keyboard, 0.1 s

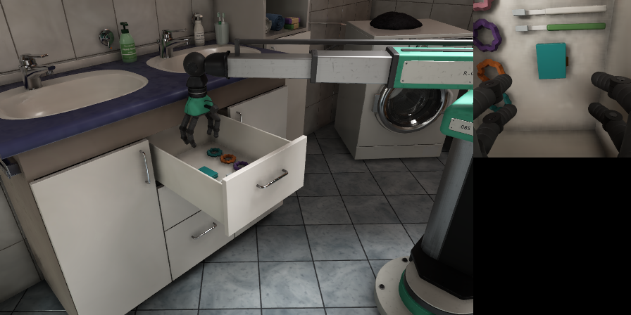R -132 529 1081, 0 100 0, -71 0 -70, 80, tips 18 -48 146, 18 48 146, -18 48 146, -18 -48 146. Camera 688, -1 49 87, 100 3 0

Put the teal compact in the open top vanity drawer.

> r3
